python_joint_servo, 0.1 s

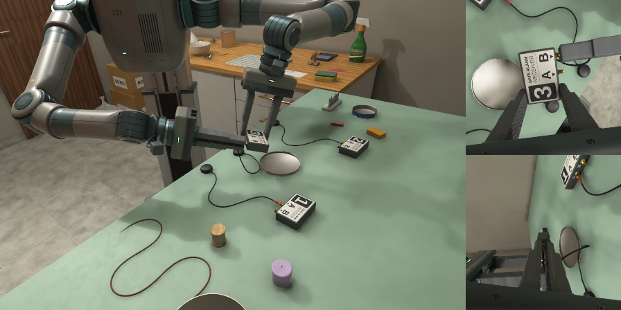R joints 62 1 -79 79 -71 30 46, 542 353 113, -12 96 -27, -9 -28 -96, 7. L joints 68 80 -69 123 -87 76 49, 476 390 103, 11 -27 -96, 12 -95 28, 54. Torso joints 760. Camera 1173 390 486, -84 -7 -54, -5 100 -6
right.servo_j([1.077, 0.012, -1.379, 1.374, -1.238, 0.518, 0.798])
right.gripper.move(0.007)
left.servo_j([1.179, 1.397, -1.200, 2.141, -1.512, 1.328, 0.856])
left.gripper.move(0.054)
torso.move(0.760)

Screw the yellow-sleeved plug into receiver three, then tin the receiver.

right.servo_j([1.081, 0.013, -1.385, 1.375, -1.230, 0.515, 0.833])
right.gripper.move(0.000)
left.servo_j([1.179, 1.398, -1.199, 2.140, -1.510, 1.328, 0.855])
left.gripper.move(0.040)
